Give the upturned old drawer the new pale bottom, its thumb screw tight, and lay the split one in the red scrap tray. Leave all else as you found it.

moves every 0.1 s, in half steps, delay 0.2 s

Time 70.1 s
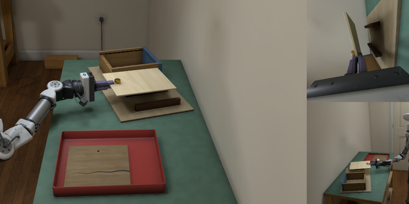C529 R467688632592501539499600500005e385698523

R401498563e482532555
R403500564e481532559
R404500562501500498500e476530563
R401500563e473530566
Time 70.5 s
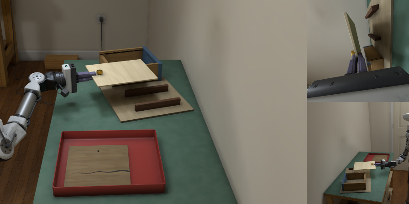C529 R447684642592500538500600500005e382703531

R402500561e467528567
R404500562e462526568
R404498562e456524569
R401500563e451520570
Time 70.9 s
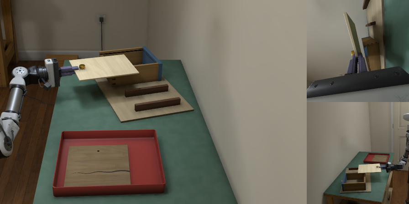C529 R427685654593499538501600500005e376710545

R402500561
R406504559
R424520553501498498500
R447538542
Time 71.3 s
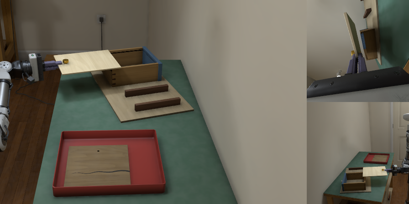C529 R407684667593499538501600500005e366714560

R475546524
R496540510
R503524502
hold
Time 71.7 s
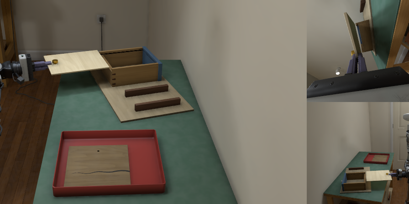C529 R395691675592498538501600501005e358715567

hold
hold
R503502502
R505504503498500499500
R505506503
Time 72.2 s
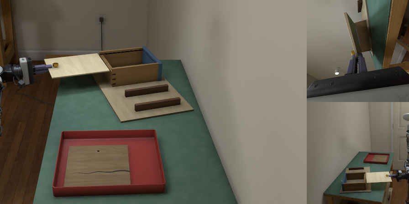C529 R396694676592499539501600501005e359715566

R503504502
R503502502
hold
hold
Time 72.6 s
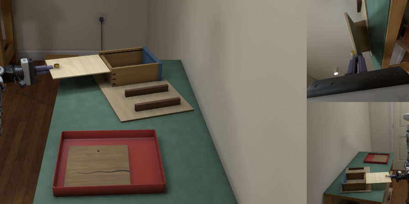C529 R397695676592499539501600500005e359715567

hold
R500496500
R503494499501502498500
R506492499
R509496501
R511498502
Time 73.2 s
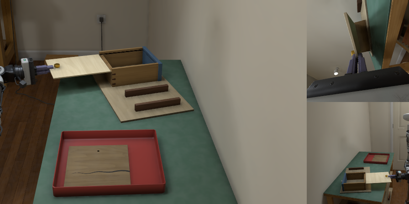C529 R397695677592499538501600500005e358715567

R510500504
R508500503
R508502503
R508502503
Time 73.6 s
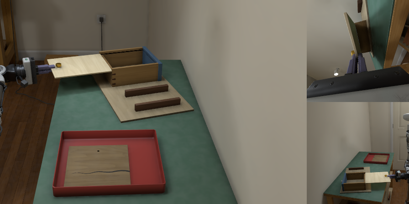C529 R399694677592499538501600500005e358715567

R504500500
hold
hold
hold
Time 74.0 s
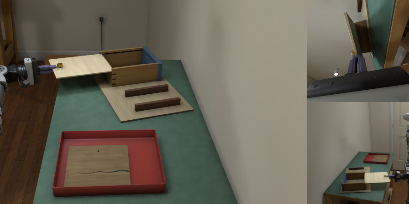C529 R400695678592499538501600500005e358715567

R511500505
R522498509
R538498515
R547498520
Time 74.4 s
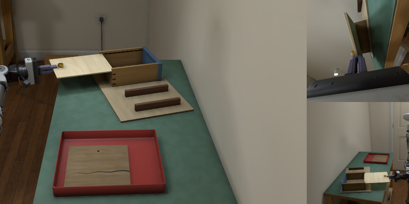C529 R402695679592499538501600500005e357715568

R556498524
R560500524
R563500524
R560500524
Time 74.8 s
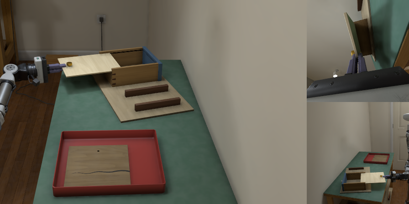C529 R413695683593499538501600500005e354715572

R560500524
R560500524
R562500525e477492544
R562500525
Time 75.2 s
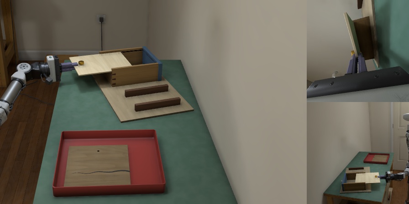C529 R424695688592499538502600500005e352714578

R560500524
R562502522
R557502522
R551502520
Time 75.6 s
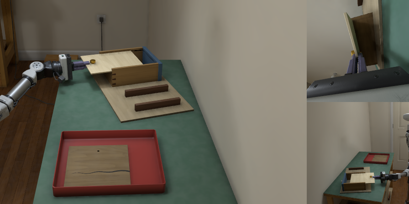C529 R437695693592498538502600500005e348712587

R541502517
R530502512
hold
R506502502
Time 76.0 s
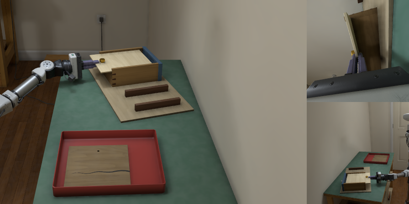C529 R446694697592498538502600500005e347709596

hold
hold
R500500500
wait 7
R500500500500500500533
hold
hold
hold
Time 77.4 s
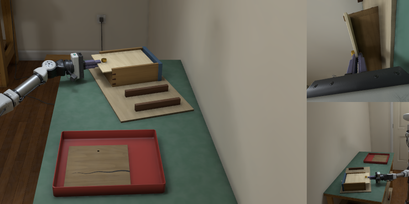C529 R447694697592499538502600500005e347709598

hold
hold
R494500498
R474502488
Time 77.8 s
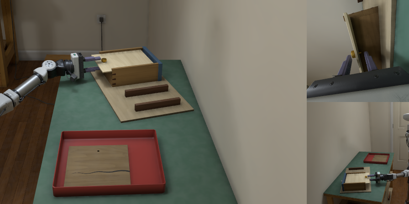C529 R447694697592499538502600500038e347709598

R457500482500500504500
R461494483495500516500
R478488491490500527500
R492486497486500534500
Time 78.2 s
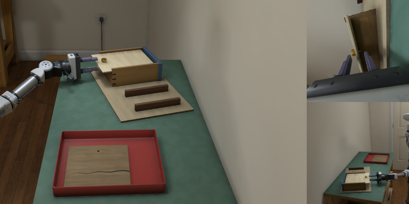C529 R443695695592500538501600500038e347710593

R499484502484500537500
R502482504484500537500
R502482504485498538500
R502482501485500538500
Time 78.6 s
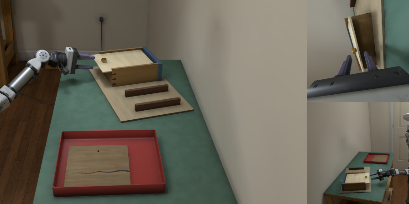C529 R440692694590522537479597491038e344708598

R502482501485500538500
R501482503484500537500
R502484501484500537500
R502484501485500538500
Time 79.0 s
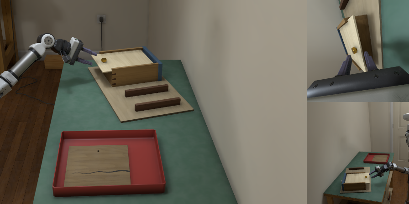C529 R441688694579552533452585480038e341698617

R505488503485500538500e511428580
R510494506485500538500
R515500507484500537500
R519502507484500537500
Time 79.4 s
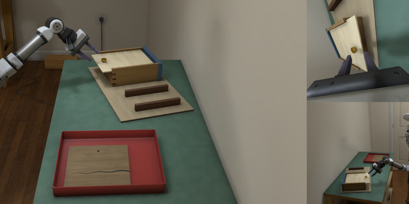C529 R442685695562574526432567472038e343684633

R518502509485500538500
R518502509485500538500
R516500508485500538500
R516498508485500535500
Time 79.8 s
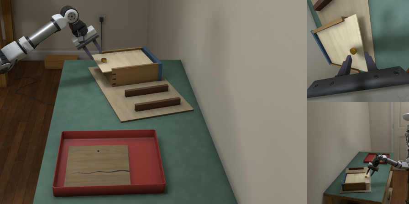C529 R445685696543588518418547466038e351673642

R516498508485500535500
R516498508486500536500
R515496507489500533500
R511496505491498525500
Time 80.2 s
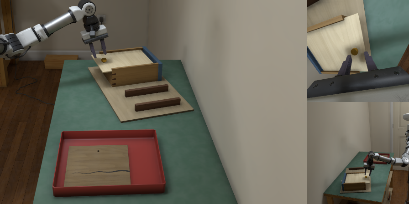C529 R449685698519598507410521463038e365658648

R507498504495498516500
R503498502497500508500
hold
hold
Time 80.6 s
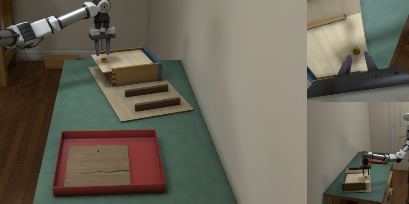C529 R451685699500600500408500461038e378647649

hold
R505516496
R510532492
R508540491
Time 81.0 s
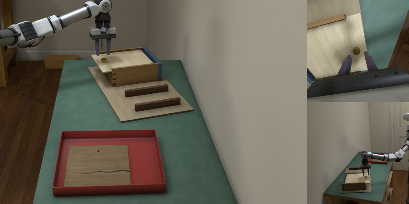C529 R451685699500600500408500462038e378647649

R503536495500502500500
R500522500
hold
hold
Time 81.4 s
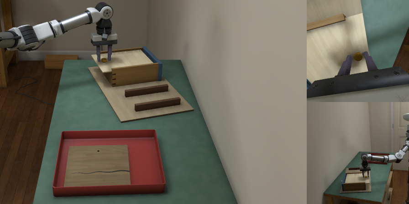C529 R453692697500600500407500462038e379650648

hold
R500500500500500500462
hold
hold
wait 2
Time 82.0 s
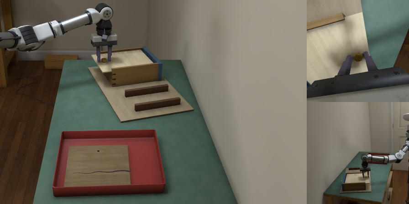C529 R453692698500600500407500462031e379650648

hold
R500496500
R500490500
R500484500
R500484500
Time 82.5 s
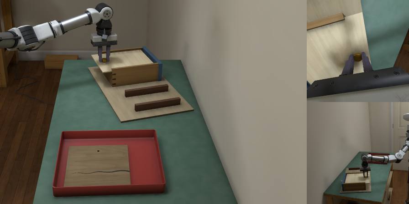C529 R453692698500600500407500462023e379650648

R502488501
R508496503
R511500505
R514500504
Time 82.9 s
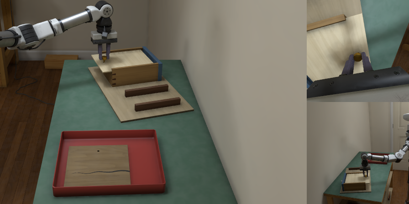C529 R453689698500600500407500462023e379649648

R513500506
R515500507
hold
hold
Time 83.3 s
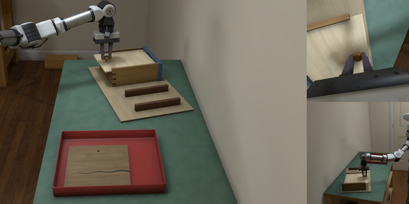C529 R456690699500600500407500462023e383646648

R498502499
R498506499
R498510499
R500512500
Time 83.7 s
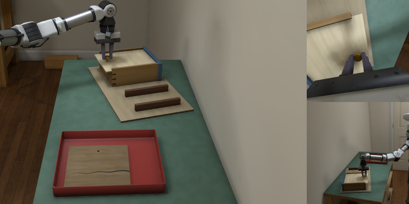C529 R456690699500600500407500462023e383646648

R500510500
hold
hold
hold
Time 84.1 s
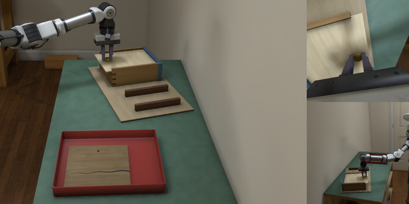C529 R456692699500600500407500462023e383647647

R500502500500548500500
R500502500497596501500
R500502500497622501500
R500502500497624501500
R500502500499626502500e496492502
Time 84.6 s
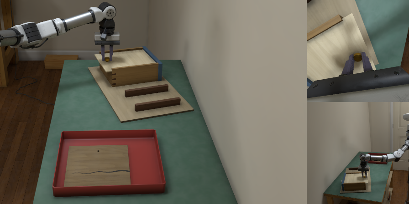C529 R456692699500600500400500493023e382646648

R500502500499626502500
R500502500497624501500
R500502500497624501500
R500502500497626501500
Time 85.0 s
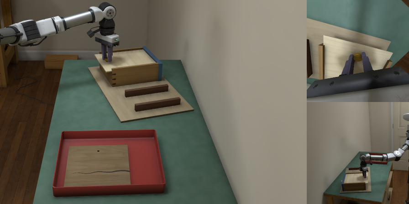C529 R456692699500600500431500572023e381644649

R500502500497626501500
R500502500497624501500e500496500
R500502500497624501500
R500502500497626501500
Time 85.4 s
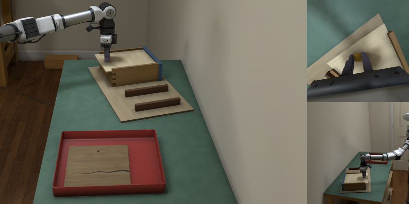C529 R456692699500600500511500599023e381641650

R500502500497626501500
R500502500497624501500
R500502500499624502500
R498502499499624502500
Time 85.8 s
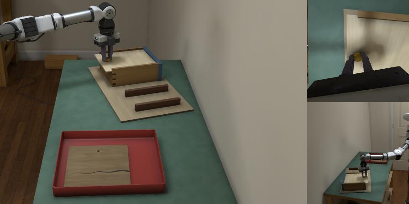C529 R456692699500600500583499555023e380640650

R498502499499626502500e503496502
R498504499499626502500
R500504500498618503500
R500504500499576502500
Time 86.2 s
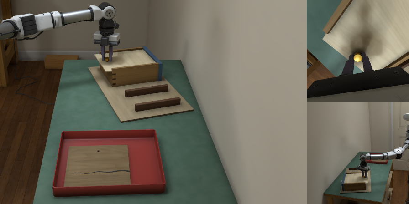C529 R456692699501600500596499472023e379638651

R500502500499532502500
hold
hold
R498504499502498501510
